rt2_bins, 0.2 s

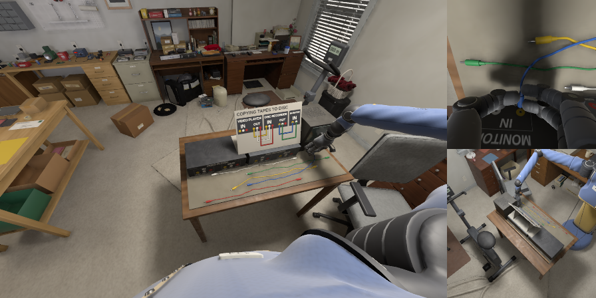R 633 -750 45, 19 0 -98, 1 100 0, 2, tips 0 -14 159, 15 8 160, -15 12 162. Base. Camera 131 -28 812, 65 -15 -75, -23 -97 -1

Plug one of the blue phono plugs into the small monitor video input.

0 131 127 128 128 128 128 255 128 128 128 128 128 128 128 128 128 128 128 128
